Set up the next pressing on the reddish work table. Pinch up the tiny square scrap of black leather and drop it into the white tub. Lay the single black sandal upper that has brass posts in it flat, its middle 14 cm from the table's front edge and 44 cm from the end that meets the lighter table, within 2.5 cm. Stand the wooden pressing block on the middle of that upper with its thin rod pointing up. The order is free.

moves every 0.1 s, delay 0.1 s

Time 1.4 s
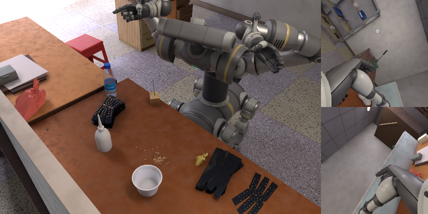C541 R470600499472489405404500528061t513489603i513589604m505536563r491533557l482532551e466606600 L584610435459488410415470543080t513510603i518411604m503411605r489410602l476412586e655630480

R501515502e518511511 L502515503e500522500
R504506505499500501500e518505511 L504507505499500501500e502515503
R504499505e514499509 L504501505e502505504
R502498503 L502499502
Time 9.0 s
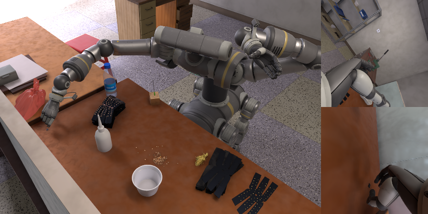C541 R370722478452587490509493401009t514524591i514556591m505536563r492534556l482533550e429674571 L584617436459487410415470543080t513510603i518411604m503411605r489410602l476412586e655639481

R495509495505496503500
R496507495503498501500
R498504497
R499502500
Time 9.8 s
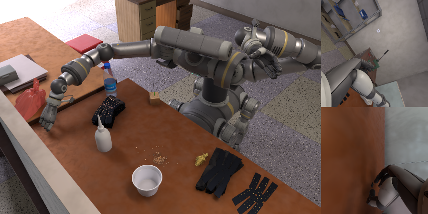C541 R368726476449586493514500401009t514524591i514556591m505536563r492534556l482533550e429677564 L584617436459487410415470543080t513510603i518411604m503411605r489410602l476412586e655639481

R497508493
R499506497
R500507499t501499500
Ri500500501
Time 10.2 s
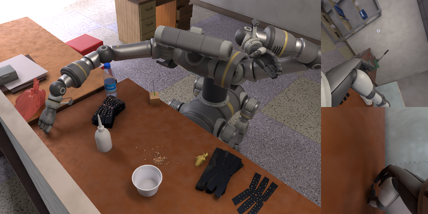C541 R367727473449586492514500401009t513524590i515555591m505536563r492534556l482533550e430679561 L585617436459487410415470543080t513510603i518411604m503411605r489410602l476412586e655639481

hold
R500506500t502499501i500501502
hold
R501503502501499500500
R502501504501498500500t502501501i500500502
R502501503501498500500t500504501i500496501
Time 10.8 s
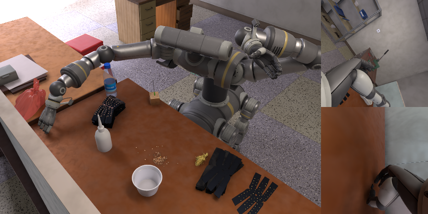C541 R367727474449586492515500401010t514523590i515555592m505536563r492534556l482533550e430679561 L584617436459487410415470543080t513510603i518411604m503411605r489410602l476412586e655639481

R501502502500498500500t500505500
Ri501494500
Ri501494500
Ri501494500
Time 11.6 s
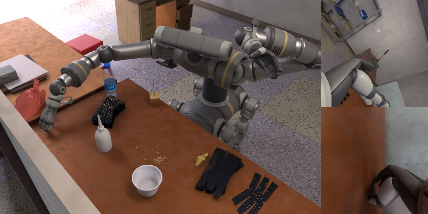C541 R367727474449586490517499402000t515528591i516547592m505536563r492534556l482533550e429679562 L585617436459487410415470543080t513510603i518411604m503411605r489410602l476412586e655639481

Rt500504497i500496497m500500497r500500497l501500498
R500501501
R500493501t501505498m500500497l501500498
R500481500m500500497r500500498l500500498e500487501
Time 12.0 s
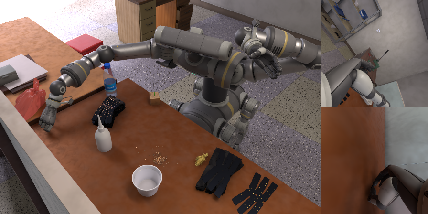C541 R367727474450586491517500401001t514528590i516546591m505536560r492534553l483533548e429679562 L584617436459487410415470543080t513510603i518411604m503411605r489410602l476412586e655639481

R501466499t501504499i501497499r500500498l500500498
R503456498t500503499m500500498r500500498
R502450498500499500500r500501498l500501499
R503447498500498499500i500497499
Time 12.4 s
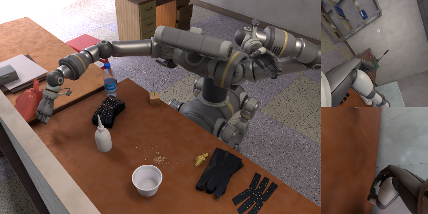C541 R368711474449586491517500402001t515528591i516546592m505536557r492534551l482533546e429672563 L584617436459487410415470543080t513510603i518411604m503411605r489410602l476412586e655639481

R508446495500497498500e504477493
R514448491500497497500e505480490
R522455486500496497500e504486488
R529463481500496497500e504491487
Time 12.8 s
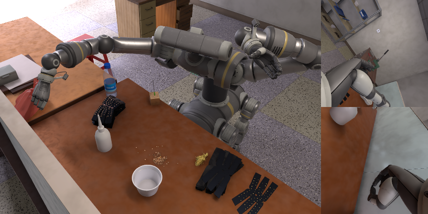C541 R373688471453587488522499402000t515528591i515546592m505536557r492535550l482534546e431663560 L585617436459487410415470543080t513510603i518411604m503411605r489410602l476412586e655639481

R536472476500496497500e504496487
R542480473499496497500
R544488472499496497500
R545492471499497497500e504500487
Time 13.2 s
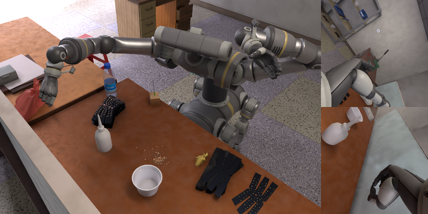C541 R389677460457589485528497404000t515528591i515546592m505536557r492535550l482534546e432661555 L584617436459487410415470543080t513510603i518411604m503411605r489410602l476412586e655639481

R546495470500496497500e505503482
R545497471500496497500e506499482
R545499471499496497500e506497481
R546499471499496497500e508497480
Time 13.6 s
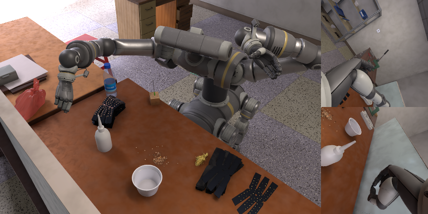C541 R409675447462591482533495406000t515528591i515546592m505536557r492535550l482534546e434660548 L584617436459487410415470543080t513510603i518411604m503411605r489410602l476412586e655639481

R546501471500496497500e510497478
R546502471499496497500e510499477
R545507471499496497500e511499477
R544509470499496497500
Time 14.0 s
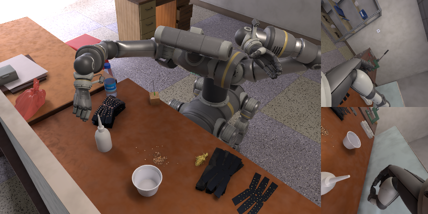C541 R429676434467592479538492408000t515528591i515546592m505536557r492535550l482534546e438659539 L585617436459487410415470543080t513510603i518411604m503411605r489410602l476412586e655639481

R545508471499496497500
R545511472500497497500
R543514472500497497500
R544515472499496497500e518504475
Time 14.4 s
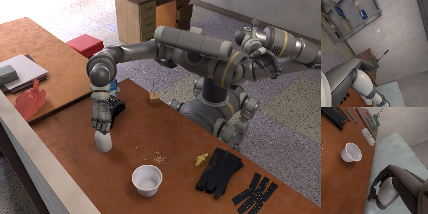C541 R448680421473593477542490410000t515528591i515546592m505536557r492535550l482534546e445660528 L584617436459487410415470543080t513510603i518411604m503411605r489410602l476412586e655639481

R544516472499496497500e520505475
R543516472499496497500e522507475
R543518472499496497500e525509473
R542518473499496497500e527510474
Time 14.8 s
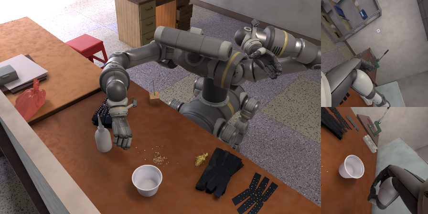C541 R465687410478594475547488412000t515528591i515546592m505536557r492535550l482534546e453663516 L584617436459487410415470543080t513510603i518411604m503411605r489410602l476412586e655639481

R540523475
R536528478500498499500
R527531483
R519530489
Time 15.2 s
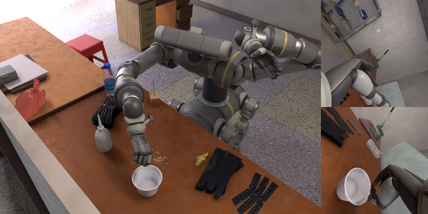C541 R484698398482595473550486415000t515528591i515546592m505536557r492535550l482534546e465668505 L584617436459487410415470543080t513510603i518411604m503411605r489410602l476412586e655639481

R511526494
R505520498
R502510499
R500503500
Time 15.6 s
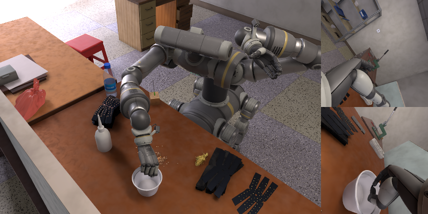C541 R488708395482595473550486415000t515528591i515546592m505536557r492535550l482534546e469674502 L584617436459487410415470543080t513510603i518411604m503411605r489410602l476412586e655639481

hold
hold
R500499500t500502499
R500498500t500501500i500499500
R500498500t500499500i500501500
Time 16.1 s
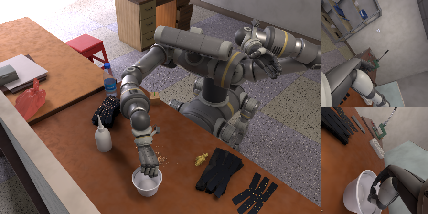C541 R489709395482595473550486415000t514528591i515546592m505536557r492535550l482534546e469675502 L584617436459487410415470543080t513510603i518411604m503411605r489410602l476412586e655639481

hold
Rt500498500i500502500
Rt500496500i499506500m500500502r500500502l500500501
Rt500493501i499509499m500500504r500499503l500499502
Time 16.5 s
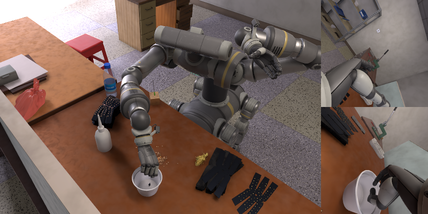C541 R488708395482595473550486415002t514527591i515547592m505536557r492535550l482534546e469674502 L584617436459487410415470543080t513510603i518411604m503411605r489410602l476412586e655639481

R500496500t499491500i498510499m500500504l500499503 L501497501
R501487500499500501500t499490500i499511499m500500503r500499502e505506500 L502490503499500501500e502490506
R501476501t499489501i499511500m500500502r500500502e514507500 L503481504e504479512
R500470502499500501500t499489502i499511500l501500501e521501500 L503474505e504471515
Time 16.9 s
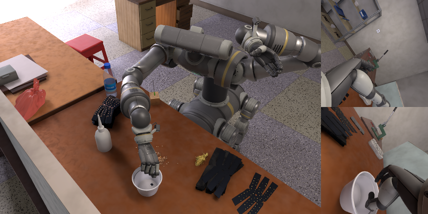C541 R489705395481594473551485415017t514518591i514559591m505536561r492534553l482533549e470675502 L585615436459486410415470543080t513510603i518411604m503411605r489410602l476412586e655637482

R501471501t499489506i499511504e525494500 L502473503499500500500e503468515
R500479500500501500500t499489509i499510508r500500501e527489500 L500478499500500500500e502469513
R499487499501501499500t500489511i500511511l500500501e530485500 L498484496e501468511
R499497499501500499500t502490507i500510509e531484500 L496491496501500499500e500470507
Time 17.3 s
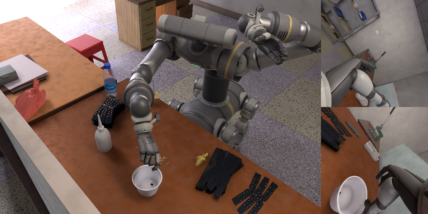C541 R488692396481594472550485415041t512502599i512575598m505536562r492534555l482533550e480673502 L586603437460485410415470543080t513510603i518411604m503411605r489410602l476412586e657624488

R500506499t501492503i500507506e521494499 L496499495502500499500e498483502
R500507499501500500500t500496501i500504502e507502499 L497503496
R499504498t499499500
hold
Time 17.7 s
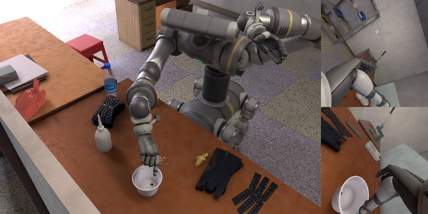C541 R489694395482595474550486415056t513492604i512585605m505536562r492534555l482533550e489670502 L584603435459487409415470543080t513510603i518411604m503411605r489410602l476412586e656616490

L502497503499500500500
R500497501
R497498500
R492493501499501500500
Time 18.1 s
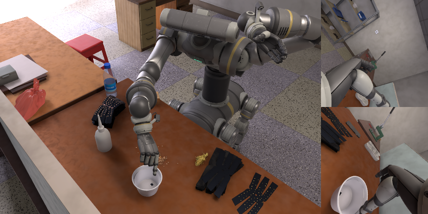C541 R489693396482595473550486415055t513493604i512585605m505536562r492534555l482533550e489669502 L584602436459486410415470543080t513510603i518411604m503411605r489410602l476412586e656616490

R488486502497502500500
R483482504496502499500
R478478506495503499500e477497509
R474473508495503500500e473493512
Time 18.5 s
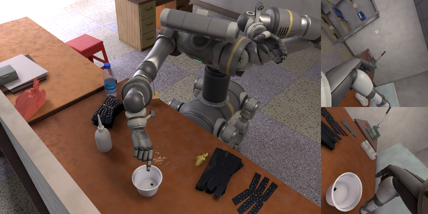C541 R484688396481594470548482414055t513493604i512585605m505536562r492534555l482533550e485669503 L584602436459486410415470543080t513510603i518411604m503411605r489410602l476412586e657616490

R472469512495503500500e472492514
R471468516495503499500e470492517
R470467521494503499500e466492522
R470468526495503499500e464491526
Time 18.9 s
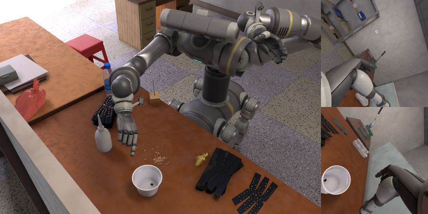C541 R470673402480591463543474414055t513493604i512585605m505536562r492534555l482533550e472666509 L584602436459487410415470543080t513510603i518411604m503411605r489410602l476412586e657617490

R472470530496503499500e463489529
R475473534497502499500e463489534
R477478540498502498500e463488539
R480483545500502497500e465488543
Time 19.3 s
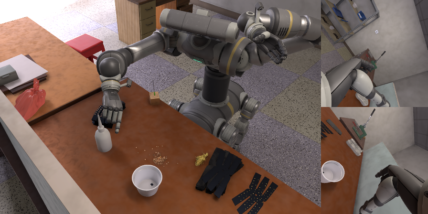C541 R460662414480589459540469414055t513493604i512585605m505536562r492534555l482533550e457662522 L584602436459487410415470543080t513510603i518411604m503411605r489410602l476412586e656617490

R484489550502502497500e468488547
R487497553503502495500e471489551
R490502556505502494500e475489553
R494509559507502493500e479491556
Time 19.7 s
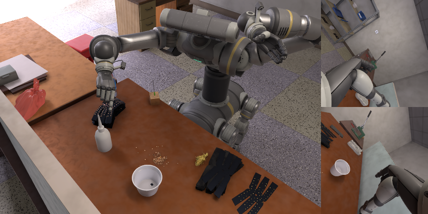C541 R452658439484591462535469412055t513493604i512585605m505536562r492534555l482533550e442657543 L584602436459486410415470543080t513510603i518411604m503411605r489410602l476412586e657616490

R499515561508503492500e483492558
R502518562509503490500e487494558
R506521563510503489500e492497557
R509523562510504488500e496500558
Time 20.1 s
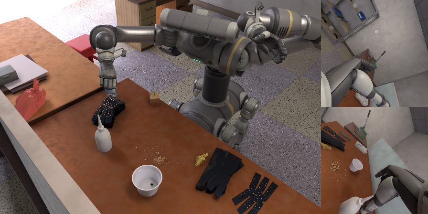C541 R452663462492595471528474407055t513493604i512585605m505536562r492534555l482533550e435653569 L584602436459486410415470543080t513510603i518411604m503411605r489410602l476412586e656616490

R514523561510504487500e501499554
R517523558510504487500e504502551
R520522554510504487500e507502548
R522521551509504487500e509505544
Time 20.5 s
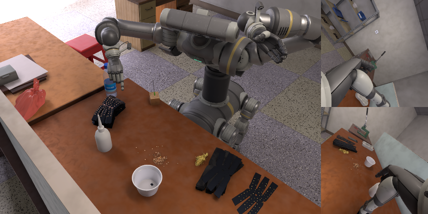C541 R460675492512598487517485403055t513493604i512585605m505536562r492534555l482533550e435653593 L584602436459486410415470543080t513510603i518411604m503411605r489410602l476412586e657616490

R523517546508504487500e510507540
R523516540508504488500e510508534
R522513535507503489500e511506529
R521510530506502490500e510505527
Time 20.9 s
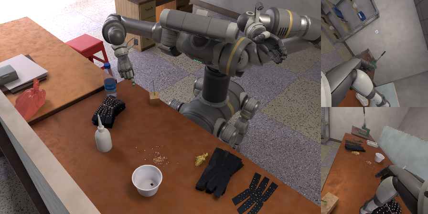C541 R471683512529596497508494401055t513493604i512585605m505536562r492534555l482533550e440656611 L584602436459487410415470543080t513510603i518411604m503411605r489410602l476412586e656617490

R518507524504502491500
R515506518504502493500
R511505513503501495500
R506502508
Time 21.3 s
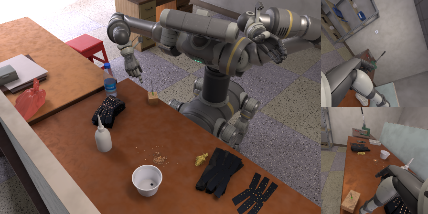C541 R479686522541591502505499400055t513493604i512585605m505536562r492534555l482533550e444659620 L584602436459487410415470543080t513510603i518411604m503411605r489410602l476412586e656617490

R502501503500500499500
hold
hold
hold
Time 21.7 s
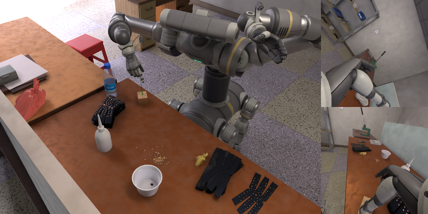C541 R480686523542591502505500400055t513493604i512585605m505536562r492534555l482533550e445659622 L584602436459487410415470543080t513510603i518411604m503411605r489410602l476412586e656617490

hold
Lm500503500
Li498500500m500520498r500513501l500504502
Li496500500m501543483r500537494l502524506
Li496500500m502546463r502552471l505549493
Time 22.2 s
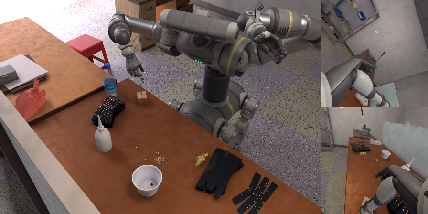C541 R480686523542591502505500400055t513493604i512585605m505536562r492534555l482533550e445659622 L584602436459487410415470543080t513510603i517411604m503417605r489413603l476413586e656617490

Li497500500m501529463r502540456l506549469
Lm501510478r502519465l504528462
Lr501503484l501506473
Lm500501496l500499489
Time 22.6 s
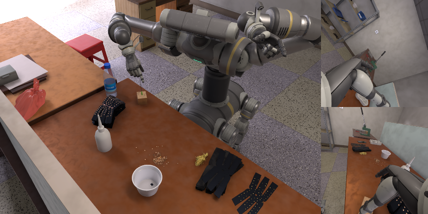C541 R480686523542591502505500400055t513493604i512585605m505536562r492534555l482533550e445659622 L584602436459487410415470543061t513511603i513411604m505463566r491467561l482468557e656617490

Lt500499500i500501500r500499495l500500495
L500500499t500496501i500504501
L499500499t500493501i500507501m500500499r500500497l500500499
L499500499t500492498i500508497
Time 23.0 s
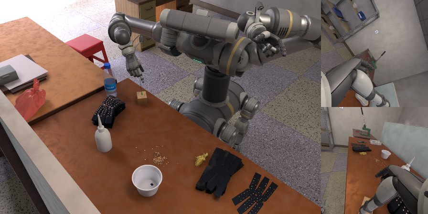C541 R480686523542591502505500400055t513493604i512585605m505536562r492534555l482533550e445659622 L584602436459486410415470543057t513508604i513414605m505463563r492466556l482467550e656617490

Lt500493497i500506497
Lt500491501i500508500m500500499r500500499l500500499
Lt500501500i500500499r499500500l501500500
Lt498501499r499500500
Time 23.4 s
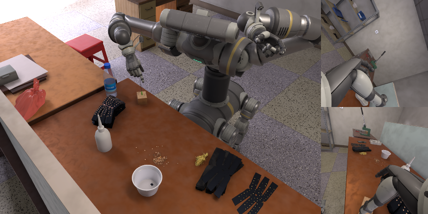C541 R480686523542591502505500400055t513493604i512585605m505536562r492534555l482533550e445659622 L584602436459486410415470543044t513499602i513423603m505463563r492466555l482467550e656616490

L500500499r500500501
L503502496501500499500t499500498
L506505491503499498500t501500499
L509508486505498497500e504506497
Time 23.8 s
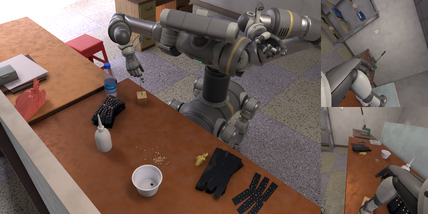C541 R479686523542591502505500400055t513493604i512585605m505536562r492534555l482533550e445659622 L585602435459487410414471543045t511500602i513422602m505463562r492466556l483467550e657617489

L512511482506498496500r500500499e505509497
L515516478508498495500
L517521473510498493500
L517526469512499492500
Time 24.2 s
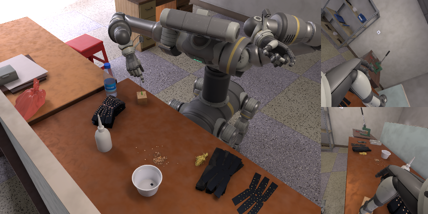C541 R480686523542591502505500400055t513493604i512585605m505536562r492534555l482533550e445659622 L591609426462500408411472537045t513500601i513422602m505463562r492466555l483467550e659622487

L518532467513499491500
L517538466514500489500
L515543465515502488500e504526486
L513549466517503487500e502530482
